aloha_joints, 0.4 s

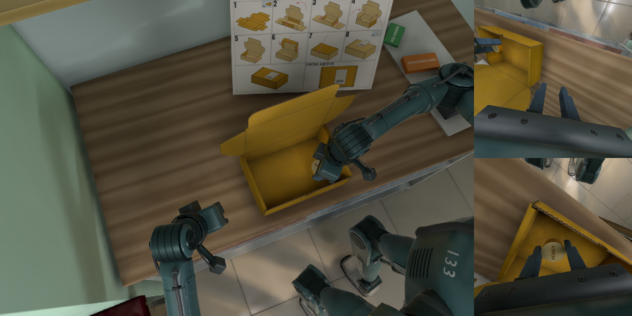R joints 73 20 -82 107 70 -93 57, 399 -8 883, 9 6 -99, -46 89 1, 43. L joints 60 69 -48 102 101 -84 15, 461 295 984, 15 -45 -88, 29 87 -40, 26. Torso joints 370. Base. Camera 310 350 1793, 26 -21 -94, -63 -78 0
[1.043, 1.197, -0.845, 1.788, 1.766, -1.461, 0.270, 0.24, 1.270, 0.344, -1.426, 1.867, 1.228, -1.626, 0.999, 0.40, 0.370, 0.000, 0.000, 0.000]

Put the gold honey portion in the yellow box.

[1.043, 1.197, -0.845, 1.787, 1.767, -1.461, 0.269, 0.24, 1.194, 0.345, -1.484, 1.828, 1.134, -1.552, 0.973, 0.39, 0.370, 0.000, 0.000, 0.000]
